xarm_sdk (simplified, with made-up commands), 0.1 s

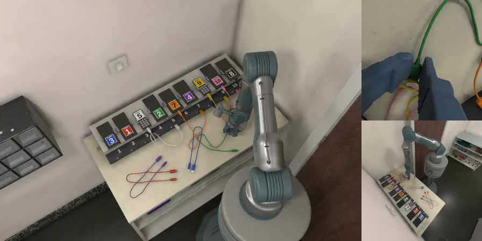R 439 -166 836, 20 14 -97, 79 57 24, 14. Base. Camera -120 429 2403, 42 -24 -88, -55 -84 -3
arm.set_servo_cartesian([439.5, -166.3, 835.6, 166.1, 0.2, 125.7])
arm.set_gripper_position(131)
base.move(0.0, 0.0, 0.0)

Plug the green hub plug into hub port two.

arm.set_servo_cartesian([438.0, -162.5, 840.5, 166.7, 0.6, 127.7])
arm.set_gripper_position(74)
